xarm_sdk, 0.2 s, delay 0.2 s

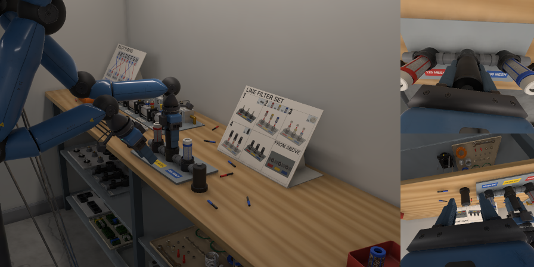R 353 -219 166, 57 0 -82, 0 100 0, 53. L 581 1 89, 0 0 -100, -15 -99 0, 47. Base. Camera -237 -1327 711, 55 76 -35, 81 -58 0
right.set_servo_cartesian([353.1, -219.5, 165.8, -179.9, 34.9, -179.9])
right.set_gripper_position(478)
left.set_servo_cartesian([581.4, 0.5, 88.9, -179.9, -0.1, -8.5])
left.set_gripper_position(425)
base.move(0.0, 0.0, 0.0)

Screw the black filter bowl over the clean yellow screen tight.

right.set_servo_cartesian([352.8, -219.3, 166.0, -179.9, 34.9, -179.8])
left.set_servo_cartesian([580.7, 1.0, 88.8, -179.9, -0.1, -11.0])
left.set_gripper_position(555)
base.move(-0.1, -0.1, 0.0)
